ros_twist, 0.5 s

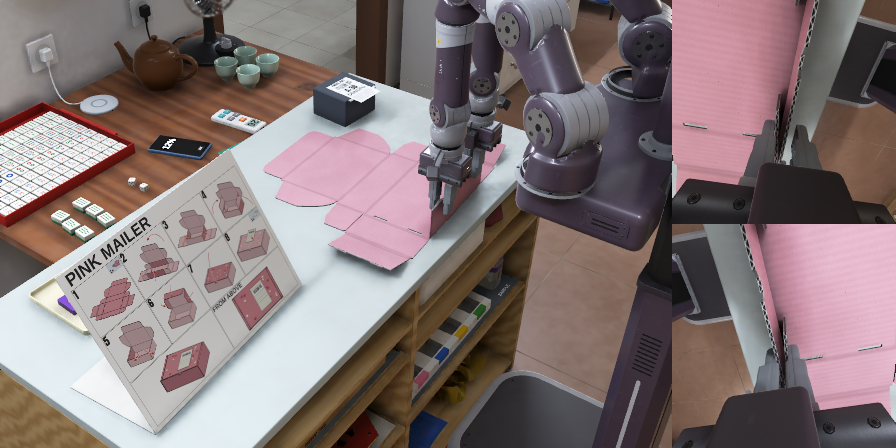R 336 -82 62, 1 0 -100, 100 3 1, 10. L 325 70 62, 0 0 -100, -100 -5 0, 21. Base. Camera -316 1322 1074, 47 -64 -61, -81 -59 -1

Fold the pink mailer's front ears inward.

right_twist: {linear: {x: 0.000, y: 0.000, z: 0.000}, angular: {x: 0.00, y: 0.00, z: 0.00}}
right_gripper: {position: 0.000}
left_twist: {linear: {x: 0.000, y: 0.000, z: 0.000}, angular: {x: 0.00, y: 0.00, z: 0.00}}
left_gripper: {position: 0.000}
cmd_vel: {linear: {x: 0.000, y: 0.000}, angular: {z: 0.000}}
